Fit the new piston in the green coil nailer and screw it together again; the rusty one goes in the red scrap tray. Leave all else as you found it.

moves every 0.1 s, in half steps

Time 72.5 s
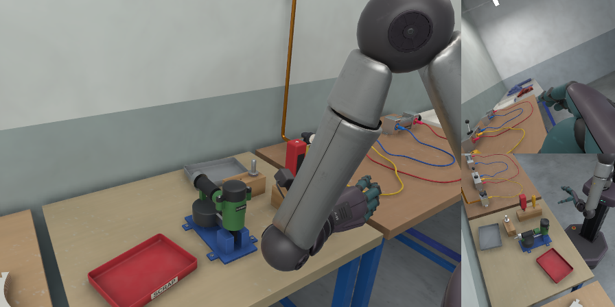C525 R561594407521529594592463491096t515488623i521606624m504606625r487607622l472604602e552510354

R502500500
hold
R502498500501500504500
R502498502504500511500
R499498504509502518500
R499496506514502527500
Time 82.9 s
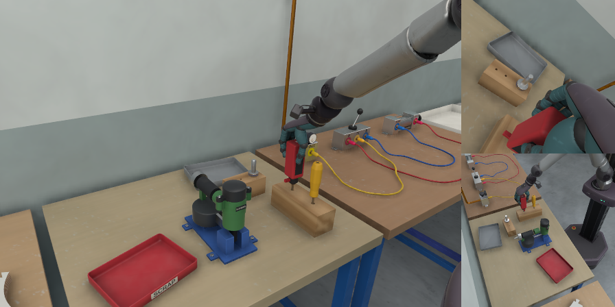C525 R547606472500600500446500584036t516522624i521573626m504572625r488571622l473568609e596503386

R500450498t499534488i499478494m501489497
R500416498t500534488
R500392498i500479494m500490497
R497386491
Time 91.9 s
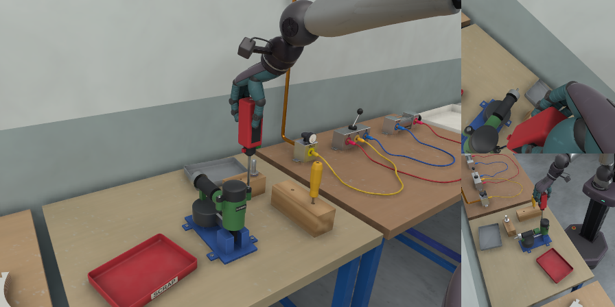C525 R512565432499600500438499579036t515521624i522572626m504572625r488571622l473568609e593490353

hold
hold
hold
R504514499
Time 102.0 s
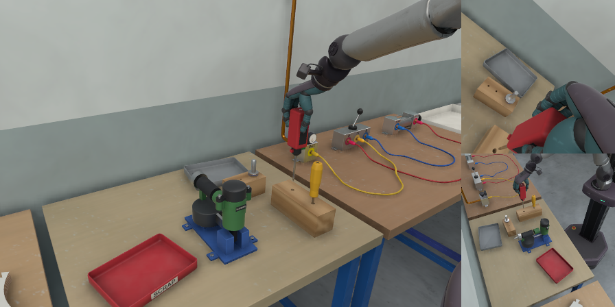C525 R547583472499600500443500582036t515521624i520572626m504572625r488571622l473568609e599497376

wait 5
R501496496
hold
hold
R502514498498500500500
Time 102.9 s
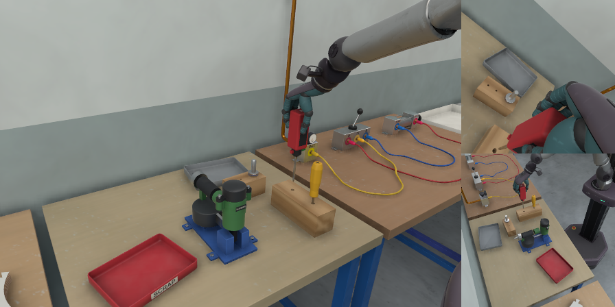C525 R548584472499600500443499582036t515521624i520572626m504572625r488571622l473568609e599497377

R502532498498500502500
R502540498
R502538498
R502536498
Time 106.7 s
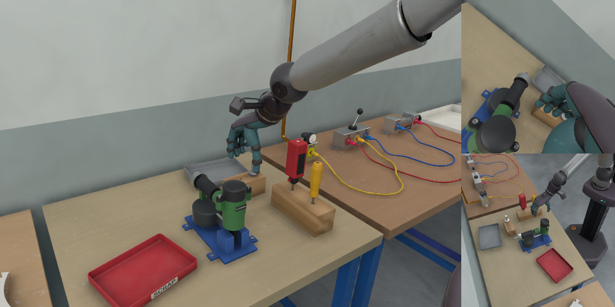C525 R510592432499600500445499583078t515500624i521593626m504593625r488594622l472594607e580494356

R470528463e470508485
Re485504493
hold
R500500498
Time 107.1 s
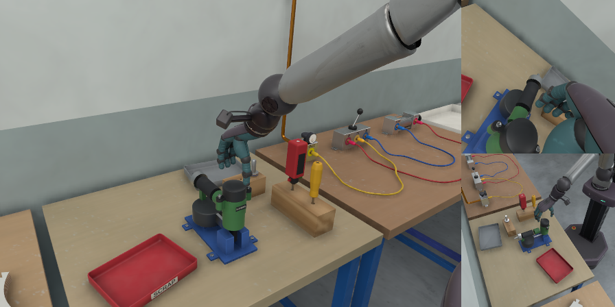C525 R506596427499600500445499584078t515500624i521593626m504593625r488594622l472594607e576495354

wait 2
Ri500501500
Rt500497500i500504500m500502500r500493499l500499500
Rt500493500i501508500m501507501r500470491l502481503
Rt500489499i502510499m502511500r501451470l506455493
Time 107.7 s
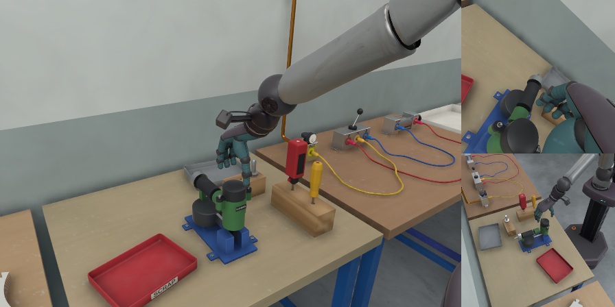C525 R505596427499600500445499583085t515497625i522598626m504596626r488583620l473590608e576495354

Rt500491498i502508498m502511499r502456454l507446467
Rr502477455l503466453
Rm501503500r501495474l501489462
Rt500499500l499502483
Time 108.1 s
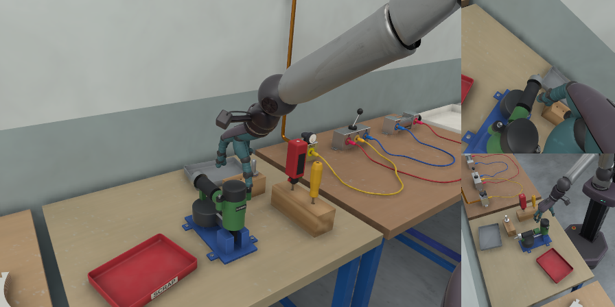C525 R505596427499600500445499583096t515489623i523602625m506606625r490540569l478538566e576495354

Rr500500498l500501495
Rr500500498l501501497
Rl501500498
R502506500502502500500t500512502i500490500m500488500
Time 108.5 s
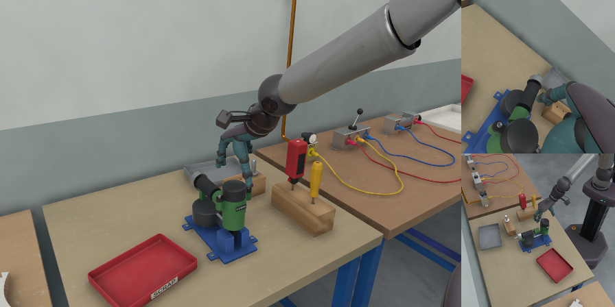C525 R505596427499600500445499584096t515488623i523602625m507606625r490540566l479539560e576495354

R504520501
R504536501t500513501i500491500m500489500
R504544501t500508500i500496500m500495500
R504548501i500499500m500497500r500500499l500500499
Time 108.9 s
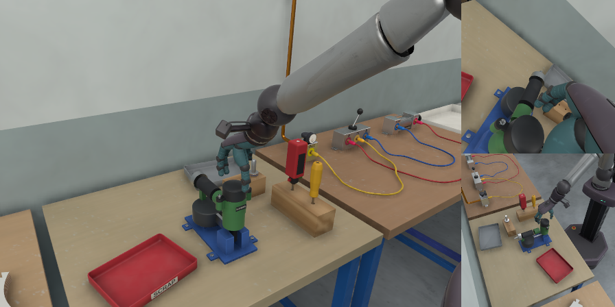C525 R505600427499600501446499584075t515502625i523592626m507593625r490540566l479539560e573496354

R502546500t500501500i500497500m500496500r501500500l501500500
R504538501t500502500m500495500r500500501l501500500
R502522500i500497500r500500501
Rt500505500i500499500r499500500
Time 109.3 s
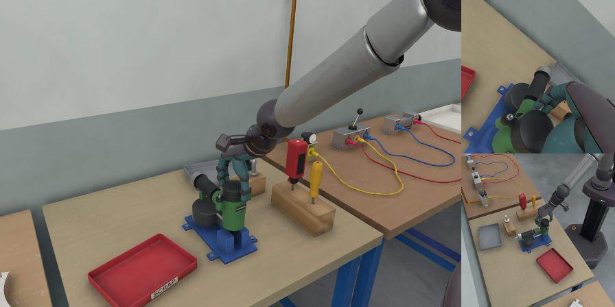C525 R505607427499600501446499584069t515505625i523589626m506588625r490540566l479539560e569498356

Rt501516499i500493500m500493499r500500497l500500498
Rt500508500i501492500m500490500r500500499l499500500
Rt500503500i501490500m500495500r500500501
Rt500495500i500496500l500500501
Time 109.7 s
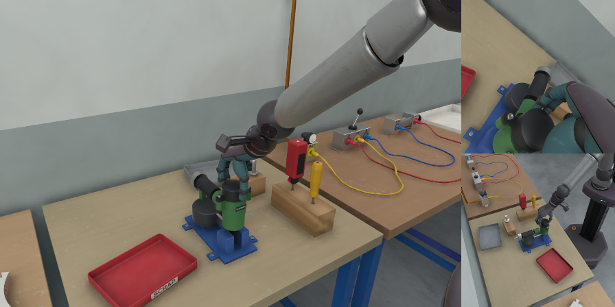C525 R505607427499600501446499584054t515512625i524580626m506582625r490540566l478539559e569499356

Rt500503500i500499500m500498500r500500501
Rt501515498i499496499m500493499r500500498l501500498
Rt501524496i499490498m500489497r500500497
Rt501526495i499487498m499488497r500500497l501500497
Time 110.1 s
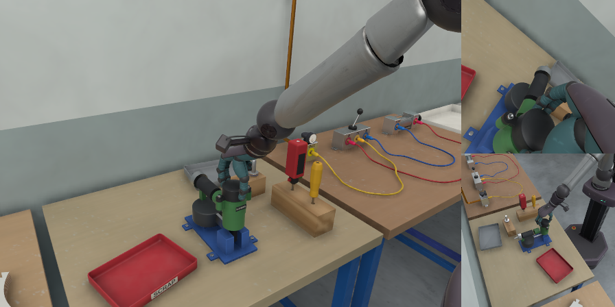C525 R505607427499600501446499584050t516514624i524580625m506580625r490540564l479539558e569499356

Rt501526495i499485498m499485497r500500497
Rr500500497l501501497
Rr500500497
Ri499487498m500487497r500500497l500500498
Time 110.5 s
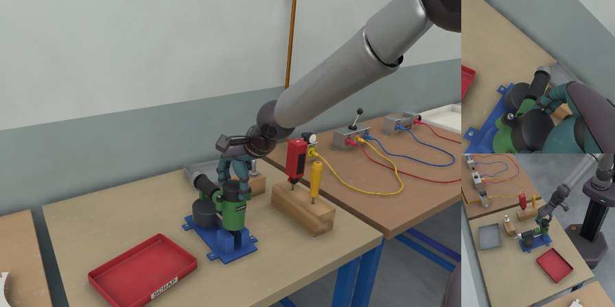C525 R505607427499600501446499584050t515514625i524578625m506579625r490540561l479540555e569499356

Rt501523495i499488498m500488497r500500497l500500498
Rt501521496i499489498m500489497l500500498
Rt501520497i499490499r500501498l500501498
R504498501t501520497i499491499m500490498
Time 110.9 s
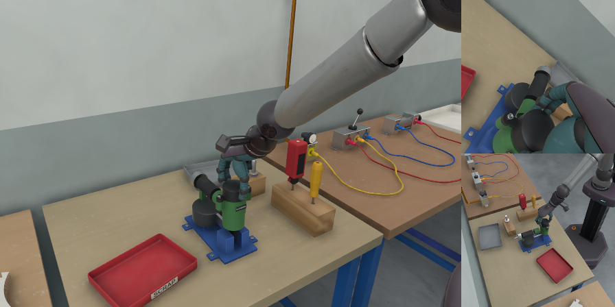C525 R505607427499600501446499584050t515514624i524578625m506579625r490540558l479540552e569499356

Rr500501499l500501499
Rt501519497m500491498r500501499l500501499
hold
Rr499501499
Rr499501499
